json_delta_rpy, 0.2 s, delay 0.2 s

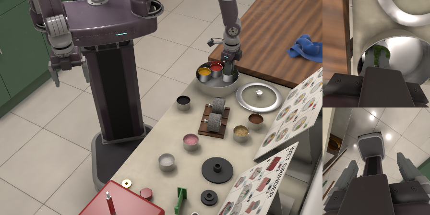R 327 -123 256, 0 0 -100, 0 -100 0, 94. L 153 514 45, 0 0 -100, 75 -66 0, 14. Camera 1374 61 1070, -72 8 -69, 17 98 -5

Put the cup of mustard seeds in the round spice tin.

{"left": {"position": {"x": 11.1, "y": -19.5, "z": 20.2}}}
